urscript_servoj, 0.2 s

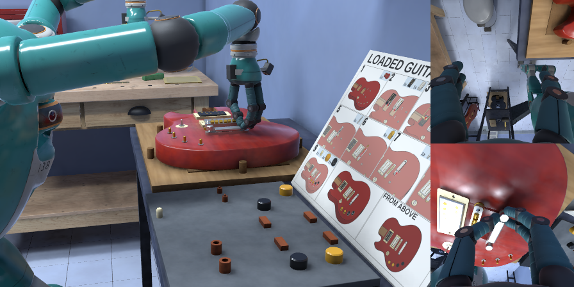R joints 123 28 -73 61 -86 98 -60, 579 24 928, 1 -5 -100, 51 -86 5, 6, tips 0 -12 145, 12 11 146, -12 12 146. L joints 112 121 -63 121 -63 102 -59, 340 417 1026, 1 0 -100, 0 -100 0, 126, tips 0 75 145, 12 -74 147, -12 -74 147. Torso joints 379. Base. Camera 366 -1059 1209, 13 95 -29, 99 -13 0
servoj([2.1518, 0.4806, -1.2794, 1.0669, -1.5068, 1.7161, -1.0500]) # right
rq_move(243) # right
set_thumb([0.000, -0.012, 0.145]) # right
set_index([0.012, 0.011, 0.146]) # right
set_middle([-0.012, 0.012, 0.146]) # right
servoj([1.9600, 2.1170, -1.0919, 2.1063, -1.0930, 1.7865, -1.0341]) # left
rq_move(0) # left
set_thumb([0.000, 0.075, 0.145]) # left
set_index([0.012, -0.074, 0.147]) # left
set_middle([-0.012, -0.074, 0.147]) # left
set_torso([0.379])
set_base([0.000, 0.000, 0.0000])

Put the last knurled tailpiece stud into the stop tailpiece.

servoj([2.1500, 0.4803, -1.2799, 1.0693, -1.5069, 1.7142, -1.0488]) # right
set_thumb([0.000, -0.013, 0.145]) # right
set_index([0.012, 0.012, 0.146]) # right
set_middle([-0.012, 0.013, 0.146]) # right
servoj([1.9601, 2.1167, -1.0916, 2.1053, -1.0931, 1.7869, -1.0345]) # left
